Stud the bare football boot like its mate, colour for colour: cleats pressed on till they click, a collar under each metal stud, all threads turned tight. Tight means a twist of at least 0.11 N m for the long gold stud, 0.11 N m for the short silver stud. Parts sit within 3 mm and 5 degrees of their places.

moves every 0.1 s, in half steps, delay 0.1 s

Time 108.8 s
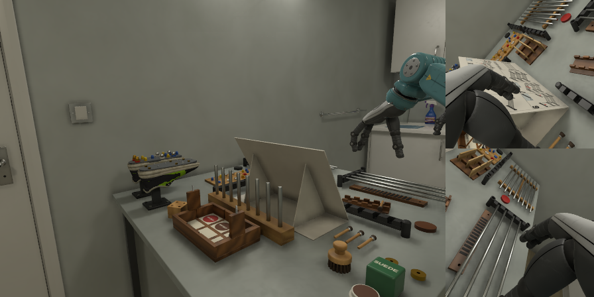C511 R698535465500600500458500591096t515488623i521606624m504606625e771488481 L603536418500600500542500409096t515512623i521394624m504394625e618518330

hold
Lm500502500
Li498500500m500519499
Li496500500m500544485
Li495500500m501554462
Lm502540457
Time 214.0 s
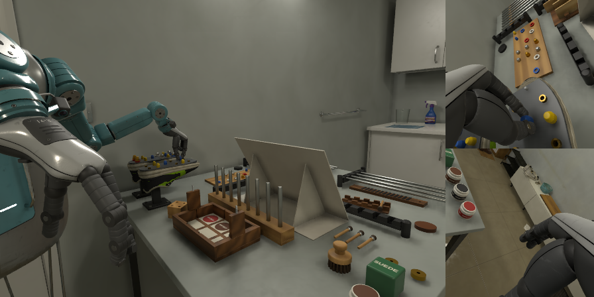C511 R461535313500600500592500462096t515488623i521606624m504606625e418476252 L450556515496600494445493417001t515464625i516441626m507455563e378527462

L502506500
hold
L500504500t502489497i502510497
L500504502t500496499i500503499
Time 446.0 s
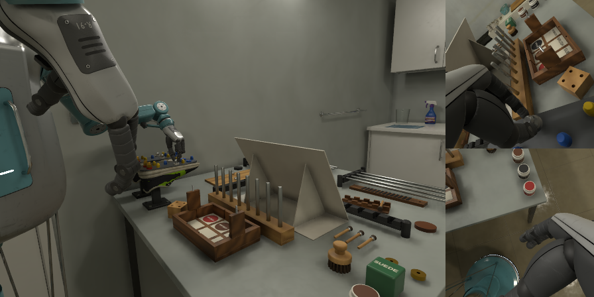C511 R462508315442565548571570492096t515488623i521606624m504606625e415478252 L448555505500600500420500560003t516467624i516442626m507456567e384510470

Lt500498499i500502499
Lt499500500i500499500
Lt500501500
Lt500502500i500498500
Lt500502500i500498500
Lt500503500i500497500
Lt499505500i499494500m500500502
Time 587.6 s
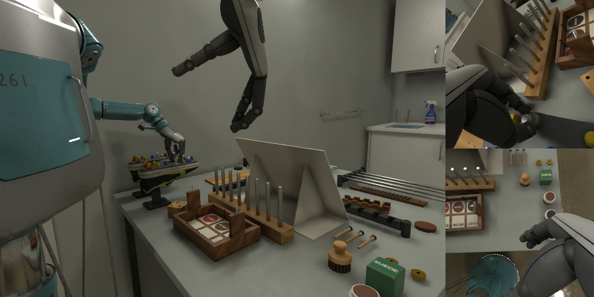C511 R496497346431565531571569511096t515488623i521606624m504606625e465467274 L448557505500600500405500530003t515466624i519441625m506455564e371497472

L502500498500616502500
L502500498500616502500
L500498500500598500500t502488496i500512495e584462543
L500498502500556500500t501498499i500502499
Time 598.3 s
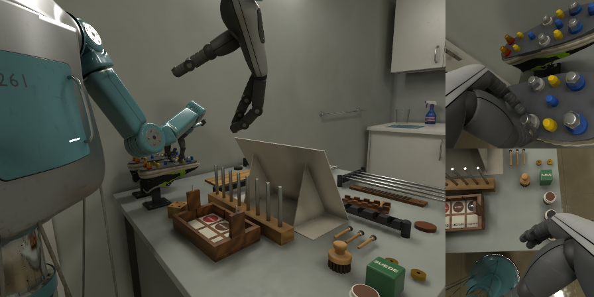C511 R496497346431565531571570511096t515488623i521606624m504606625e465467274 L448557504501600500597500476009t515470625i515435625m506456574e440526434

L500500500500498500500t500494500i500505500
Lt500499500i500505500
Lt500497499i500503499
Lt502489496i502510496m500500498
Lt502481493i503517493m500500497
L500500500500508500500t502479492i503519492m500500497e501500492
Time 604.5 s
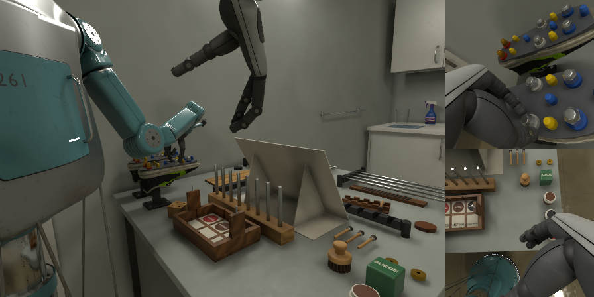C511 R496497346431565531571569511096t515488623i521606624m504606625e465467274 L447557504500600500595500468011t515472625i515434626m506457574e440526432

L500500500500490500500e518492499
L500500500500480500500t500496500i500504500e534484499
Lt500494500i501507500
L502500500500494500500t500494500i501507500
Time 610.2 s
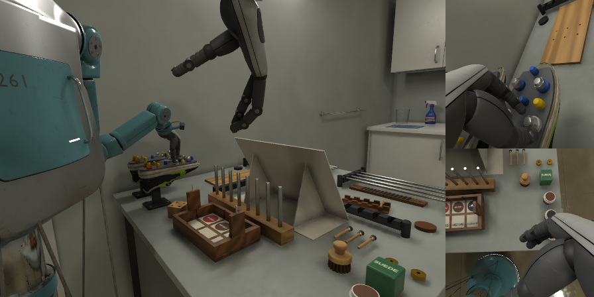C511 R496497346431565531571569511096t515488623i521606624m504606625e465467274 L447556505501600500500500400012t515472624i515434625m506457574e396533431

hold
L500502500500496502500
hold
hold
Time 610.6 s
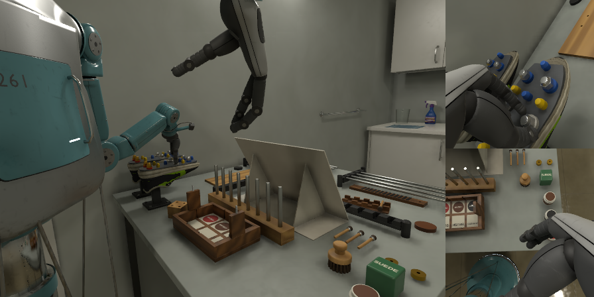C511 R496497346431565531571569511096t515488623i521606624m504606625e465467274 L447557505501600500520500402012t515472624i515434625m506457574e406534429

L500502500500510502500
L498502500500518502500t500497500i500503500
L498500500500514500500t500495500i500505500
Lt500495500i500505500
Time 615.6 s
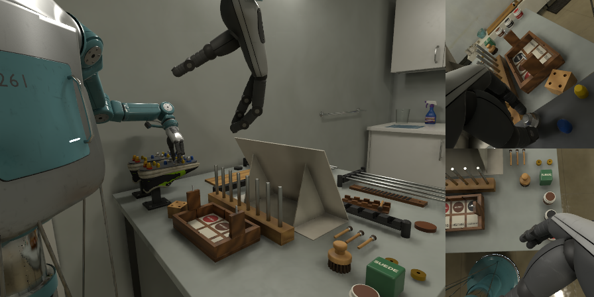C511 R496497346431565531571570511096t515488623i521606624m504606625e465467274 L448556505500600500437500578012t516472624i516435625m506457574e386500478

L495482506500452500500
L493492509500442500500
L493494509500440500500
L495496508500440500500
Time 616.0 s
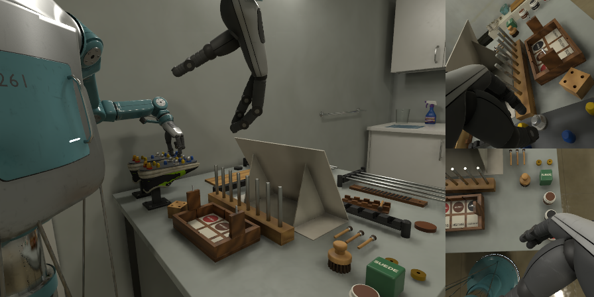C511 R496497346431565531571570511096t515488623i521606624m504606625e465467274 L447551506500600500417500555012t516472624i516435625m507457574e379501474

L495498506500440498500
L495498506500440498500
L495498508500442500500
L495498508500442500500
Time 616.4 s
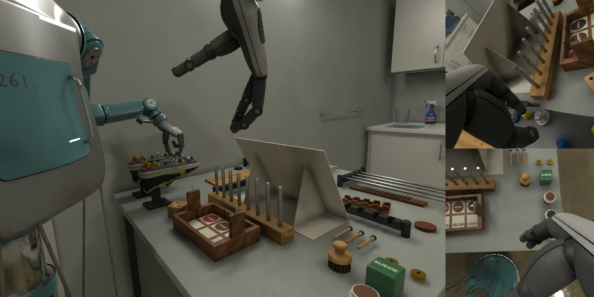C511 R496497346431565531571570511096t515488623i521606624m504606625e465467274 L446550508500600500401500515012t516472624i516435625m507457574e371505466

L493498507500440500500
L493498507500440500500
L495498506500440500500e501530462
L497498508500440498500
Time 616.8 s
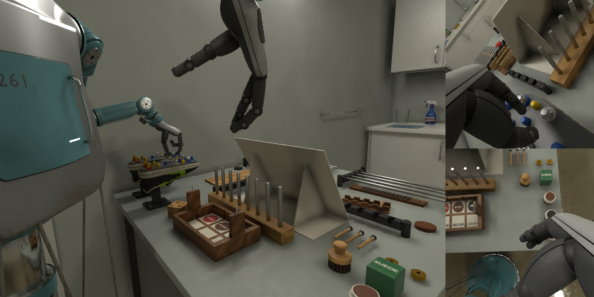C511 R496497346431565531571570511096t515488623i521606624m504606625e465467274 L444550510500600500404500472012t516472624i516435625m507457574e368509458

L495498508500440500500
L493498507500440500500
L495500506500440500500
L495500508500440500500
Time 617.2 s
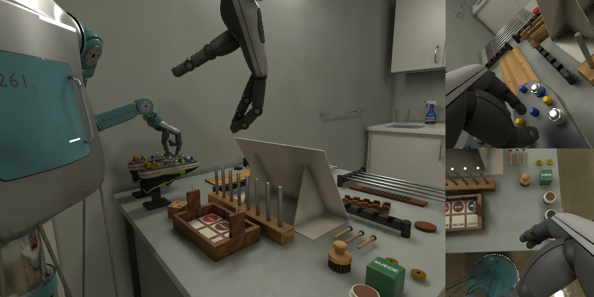C511 R496497346431565531571570511096t515488623i521606624m504606625e465467274 L443549511500600500424500434012t516472624i516435625m507457574e370516451

L495500508500442500500
L495498508500442500500
L493498509500440502500
L493498509500440502500
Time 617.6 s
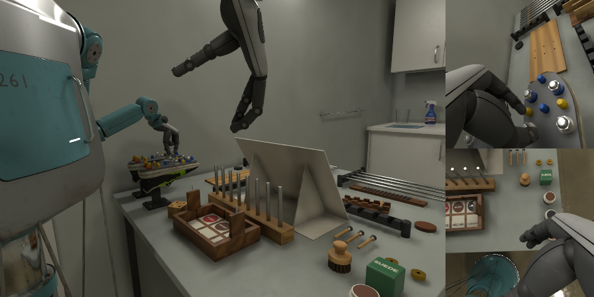C511 R496497346431565531571570511096t515488623i521606624m504606625e465467274 L442549513501600500458500409012t516472624i516435625m507457574e378523446

L495500506500440500500
L495500508500440500500
L493500509500442502500
L491500513500444502500
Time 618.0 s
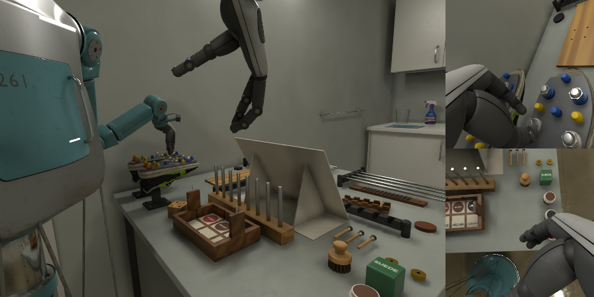C511 R496497346431565531571570511096t515488623i521606624m504606625e465467274 L440549515501600500501500400012t516472624i516435625m507457574e390528444

L489502515500450502500
L493500511500468500500
hold
hold
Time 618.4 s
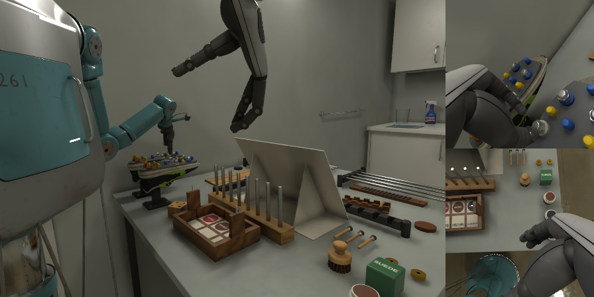C511 R496497346431565531571570511096t515488623i521606624m504606625e465467274 L439549517500600500535500406012t516472624i516435625m507457574e400529446

hold
L500512500500508502500
L498522500500512500500
L498526498500508500500
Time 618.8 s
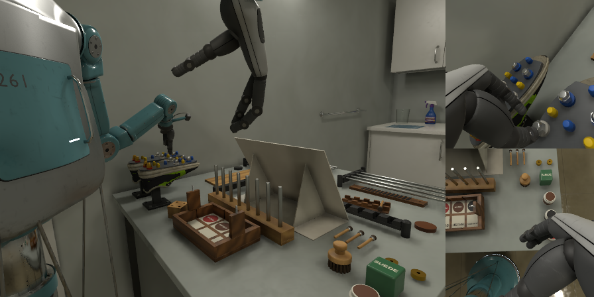C511 R496497346431565531571570511096t515488623i521606624m504606625e465467274 L439550517500600500534500406012t516472624i516435625m507457574e399529445

L500524498
L500522500
L500518500
L500512500
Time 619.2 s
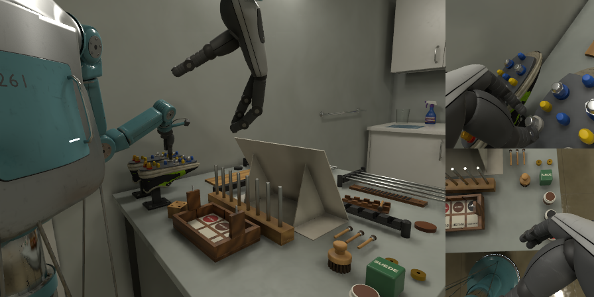C511 R496497346431565531571570511096t515488623i521606624m504606625e465467274 L438555517500600500530500405012t516472624i516435625m507457574e398530443

L500508500
hold
hold
hold
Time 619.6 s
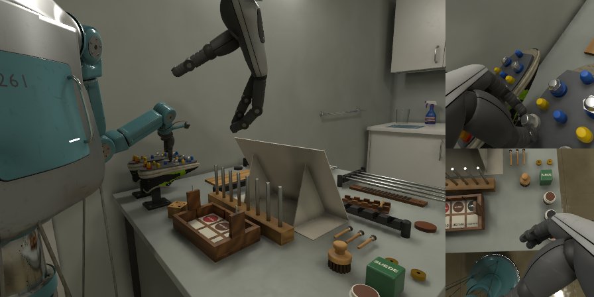C511 R496497346431565531571570511096t515488623i521606624m504606625e465467274 L438557517500600500530500405012t516472624i516435625m507457574e398530442

Lt500495500i500504500
hold
Lt499495500i500504500
Lt499498500i500504500
Lt499501500i500504500
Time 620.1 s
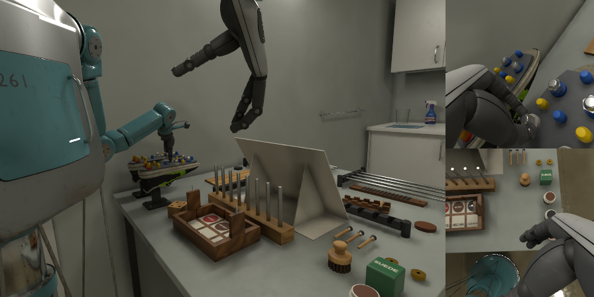C511 R496497346431565531571570511096t515488623i521606624m504606625e465467274 L438557517500600500530500405006t515468625i516439625m507457574e398530442

Lt500498500i500501500
Lt501490497i501507497m500500499
Lt502482494i503515494m500500497
Lt502478492i503519492
Lm500500497
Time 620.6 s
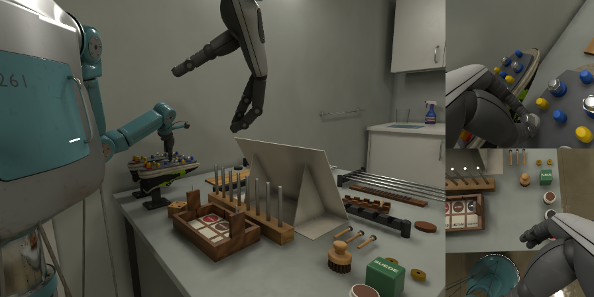C511 R496497346431565531571570511096t515488623i521606624m504606625e465467274 L438557517500600500530500405003t516467624i516441625m507457572e398530442

L500500502500528500500m500500497
L500498502500574500500m500500497e416478507
L500498502500608500500m500500497
L500498502500622498500
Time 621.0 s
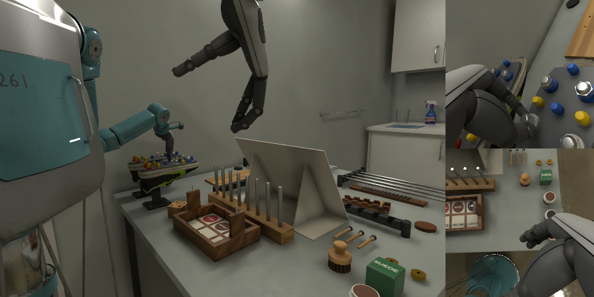C511 R496497346431565531571570511096t515488623i521606624m504606625e465467274 L438557517499600500497500400003t515466624i516441625m507456569e390528443

L502498502500624498500m500500497
L502500502500624498500
L502498502500620498500m500500497e444410577
L502498502500616498500
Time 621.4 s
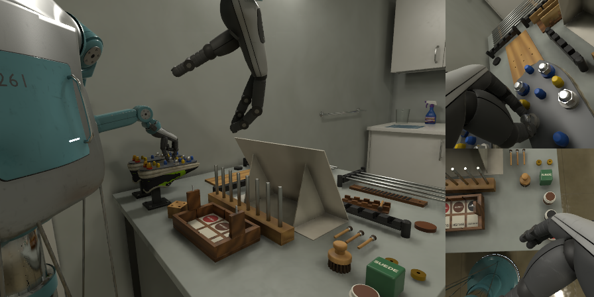C511 R496497346431565531571570511096t515488623i521606624m504606625e465467274 L439557517499600500421499439003t515466624i516441625m507456566e368513453

L502500502500614498500e518448575
L502500502498618498500m500499498
L502498502498622498500
L504498500500624500500
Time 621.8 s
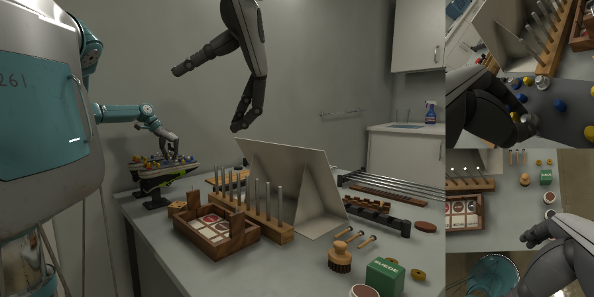C511 R496497346431565531571570511096t515488623i521606624m504606625e465467274 L439557517499600500401500517003t516466624i516441625m507456563e370501468

L504500500500624500500
L504500500500624500500
L502498500498606500500t501488496i502511496
L500496502498560500500t500498500i500502500
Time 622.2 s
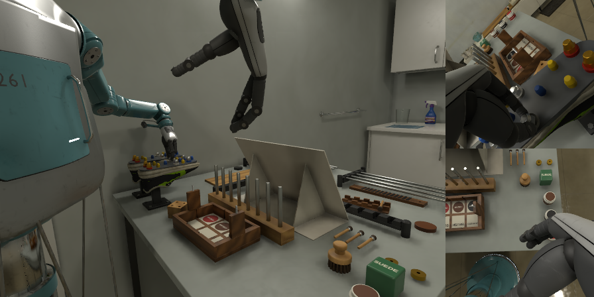C511 R496497346431565531571569511096t515488623i521606624m504606625e465467274 L439557517500600500450500586003t516466624i516441625m507455563e389494483

L500496502500520500500t500501500i500499500
L500498500t499502500i500499500
Lt499502499i500499499
Lt499502500i500498500
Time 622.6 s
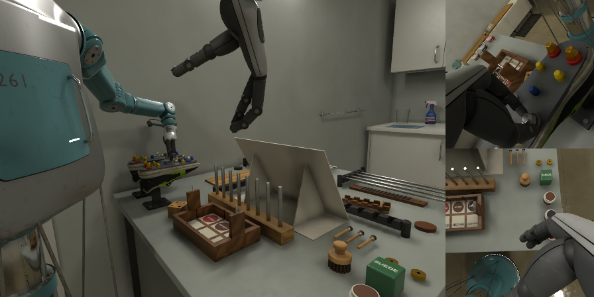C511 R496497346431565531571569511096t515488623i521606624m504606625e465467274 L439556517500600500465500594007t517468624i515438625m507455563e396491486

Lt500503500i500498500
Lt500503500m500500501
L500498500500484500500i500499500m500500502
L500492500500440500500t499501500i500499500m500503505
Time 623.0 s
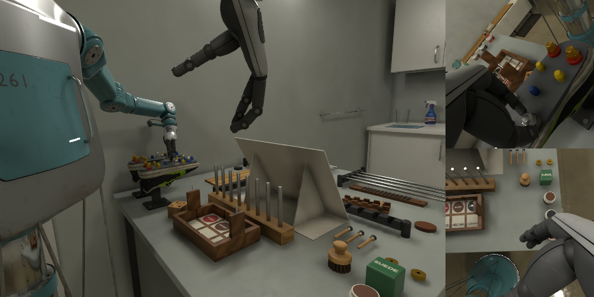C511 R496497346431565531571570511096t515488623i521606624m504606625e465467274 L439556517500600500464500593011t516471624i515436625m507455563e396491486

L498488500500402500500i500499500m499500506
L496488500500386500500m499500504
L498492502500384500500i500499500m500500503e402530434
L498496502500384500500m500500502
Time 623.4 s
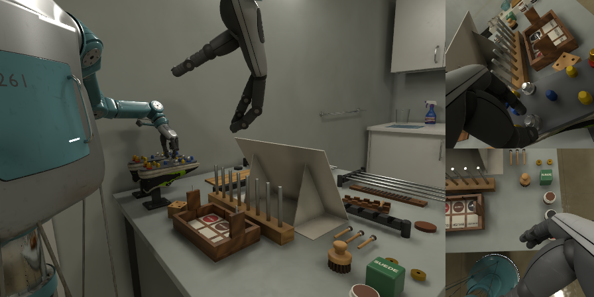C511 R496497346431565531571570511096t515488623i521606624m504606625e465467274 L439554517499600500413499550012t515472624i516435625m506456569e381496478

L498498500500384498500m500500502
L500500498500384498500m500500502e453548418
L500500498500384498500m500500502e483564417
L502500500500384498500m500500502
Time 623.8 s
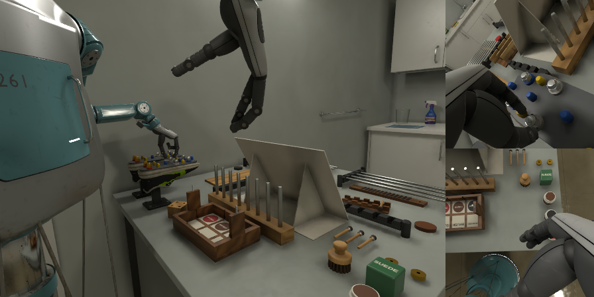C511 R496497346431565531571570511096t515488623i521606624m504606625e465467274 L439554517499600500405499469012t515472624i516434625m506457571e366503463

L500500500500384500500m500500502e536574431
L500500500500384500500m500500502
L500500500502382500500
L500500500502382502500
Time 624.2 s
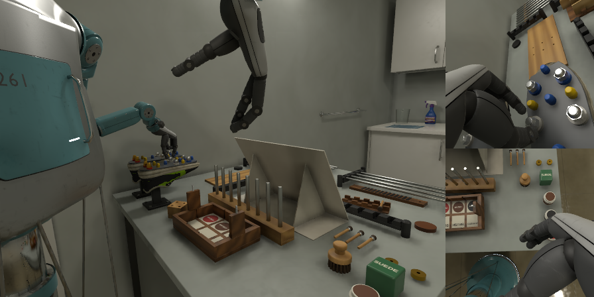C511 R496497346431565531571569511096t515488623i521606624m504606625e465467274 L439554517501600500459500409012t515472624i516434625m506457573e373518449

L500502498500382502500
L500502498498382502500
L500502498498382502500e626516514
L500502500498384502500e634502515
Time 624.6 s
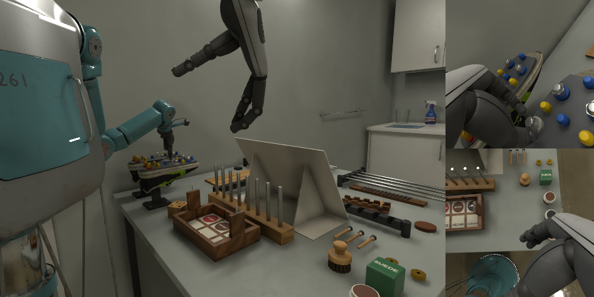C511 R496497346431565531571569511096t515488623i521606624m504606625e465467274 L438554517501600500541500409012t515472624i516434625m506457574e397529444

L500506502500384502500e659490501
L502512500498384502500e678468495
L503516494496402502500e653454501
L505510494496444502500e585466507
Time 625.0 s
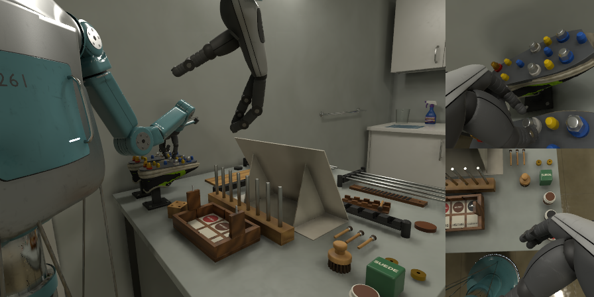C511 R496497346431566531571569511096t515488623i521606624m504606625e465467274 L438556517501600501595499469012t515472624i516434625m506457574e428527444

Le527486506
L498500500500498502500
hold
hold
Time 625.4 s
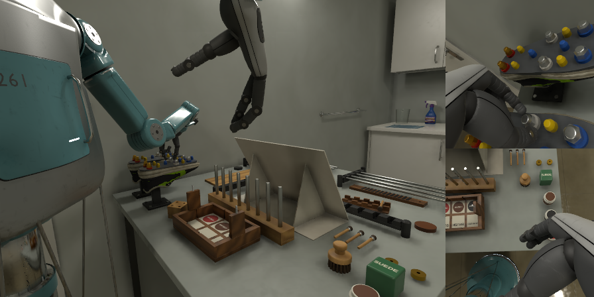C511 R496497346431565531571569511096t515488623i521606624m504606625e465467274 L439556517500600500599500484012t515472624i516434625m506457574e439523445

L500502502500490500500e516492503
L500502502500480500500t500499500i500501500e533482507
L502500500500482500500t500496500i500504500
Lt500496500
